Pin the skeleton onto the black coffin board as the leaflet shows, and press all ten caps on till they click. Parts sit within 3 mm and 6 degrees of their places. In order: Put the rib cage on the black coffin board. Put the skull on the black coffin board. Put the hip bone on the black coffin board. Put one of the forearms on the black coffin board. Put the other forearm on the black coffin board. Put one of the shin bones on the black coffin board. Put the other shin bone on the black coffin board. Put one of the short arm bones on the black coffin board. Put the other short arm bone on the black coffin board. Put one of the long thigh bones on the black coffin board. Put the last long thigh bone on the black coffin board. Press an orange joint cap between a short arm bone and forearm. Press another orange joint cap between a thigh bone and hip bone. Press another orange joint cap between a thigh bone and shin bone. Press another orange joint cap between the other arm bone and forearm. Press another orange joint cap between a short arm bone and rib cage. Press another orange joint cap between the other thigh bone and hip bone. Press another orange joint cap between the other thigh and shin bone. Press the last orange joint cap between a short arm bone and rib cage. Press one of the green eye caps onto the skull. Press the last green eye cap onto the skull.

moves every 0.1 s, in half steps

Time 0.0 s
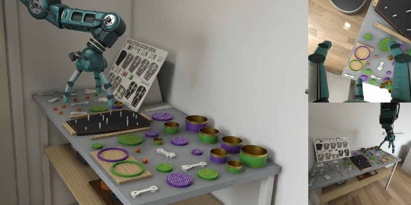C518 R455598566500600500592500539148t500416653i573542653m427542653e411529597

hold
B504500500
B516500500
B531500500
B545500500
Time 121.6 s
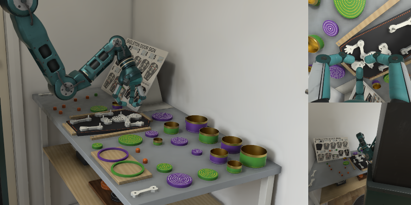C518 R481627633500600500419500558027t500478637i519511637m481511637e420603612

R472554525500488500500
R452544545500480500500
R431522560500474500500
R420506571500470500500
R414502576500466500500
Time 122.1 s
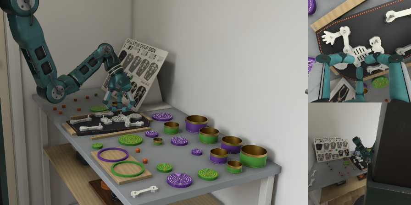C518 R467636646500600500409500542027t500478637i519511637m481511637e409606611

R414500576500466500500
R414500576500466502500
R413500576500466502500
R413500578500466502500
R413500578502466502500
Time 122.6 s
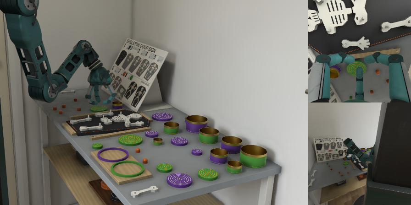C518 R445636666501600499401501512027t500478637i519511637m481511637e401607615

R413500578502464502500
R415500578500464502500
R415500578500466502500
R415500578502466502500
R415500578502466502500
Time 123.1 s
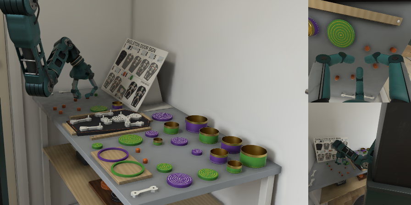C518 R424636684501600499401500484027t500478637i519511637m481511637e395605623

R415500578500466502500
R413500576500466502500
R413500576502466500500
R414500576502466500500
R415498578502466502500
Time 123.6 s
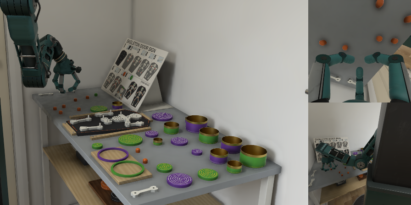C518 R399636706501600499412500452027t500478637i519511637m481511637e388599635

R413498578502466502500
R415500578502466502500
R416502574500466500500
R428514565500470500500
R441528554502476502500
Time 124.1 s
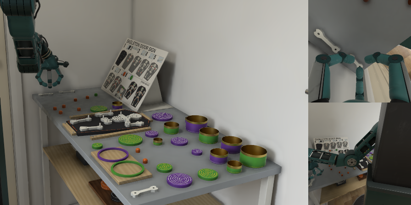C518 R377637725501600498431500428027t500478637i519511637m481511637e378588649

R463530533502486502500
R481524516502492502500
R497516506
R500510502
R502506502
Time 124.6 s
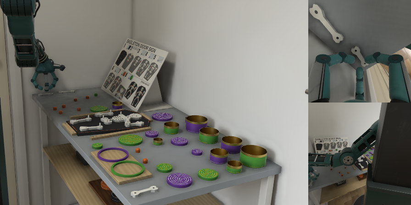C518 R372643730500600499436499423027t500478637i519511637m481511637e376584653

hold
hold
hold
R496512502504498502500
R495524507508494503500
